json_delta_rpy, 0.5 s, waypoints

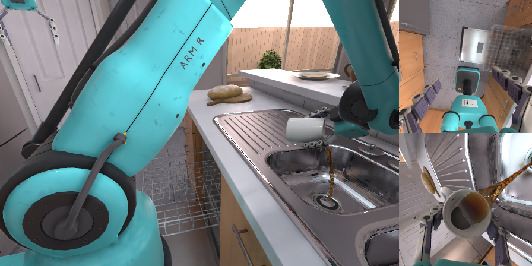R 295 -709 993, 81 11 -58, -56 45 -70, 76. L 656 121 1263, 0 0 -100, 34 -94 0, 116. Camera -169 -276 1240, 90 -18 -40, -21 -98 -3

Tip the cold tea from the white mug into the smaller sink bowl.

{"right": {"position": {"x": 0.5, "y": -1.3, "z": 3.2}, "rotation": {"roll": 11.0, "pitch": -12.0, "yaw": -12.8}, "grip": 0.57}, "left": {"position": {"x": -0.2, "y": 0.2, "z": 0.1}}}
